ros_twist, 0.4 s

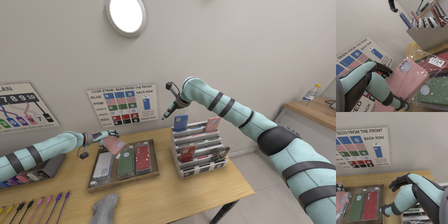R 536 72 350, -30 62 -72, 89 -9 -45, 47, tips 12 10 105, 20 69 106, 6 69 106. L 486 370 184, 27 -16 -95, -82 47 -31, 76, tips 12 4 104, 18 -84 105, 3 -85 105. Base. Head 6 32. Camera 108 12 675, 82 9 -57, 11 -99 0

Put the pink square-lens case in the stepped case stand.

right_twist: {linear: {x: 0.034, y: 0.089, z: -0.031}, angular: {x: 0.39, y: 0.38, z: -0.41}}
right_gripper: {position: 0.047}
right_thumb: {thumb_x: 0.000, thumb_y: 0.000, thumb_z: 0.000}
right_index: {index_x: 0.000, index_y: 0.000, index_z: 0.000}
right_middle: {middle_x: 0.000, middle_y: 0.000, middle_z: 0.000}
left_twist: {linear: {x: 0.050, y: -0.065, z: 0.090}, angular: {x: -0.25, y: -0.20, z: 0.63}}
left_gripper: {position: 0.061}
left_thumb: {thumb_x: 0.000, thumb_y: 0.000, thumb_z: 0.000}
left_index: {index_x: 0.000, index_y: 0.000, index_z: 0.000}
left_middle: {middle_x: 0.000, middle_y: 0.000, middle_z: 0.000}
cmd_vel: {linear: {x: 0.000, y: 0.000}, angular: {z: 0.000}}
head: {pan: 0.00, tilt: 0.00}
